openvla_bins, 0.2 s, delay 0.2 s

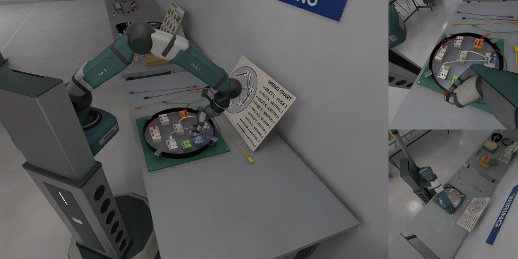R 1 18 948, -43 90 -5, -30 -9 95, 1, tips 17 35 124, 16 58 125, 6 44 64. Base. Camera 766, 0 -76 -65

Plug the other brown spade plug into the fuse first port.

126 126 128 117 164 133 0 128 128 128 129 128 128 128 129 127 128 128 128
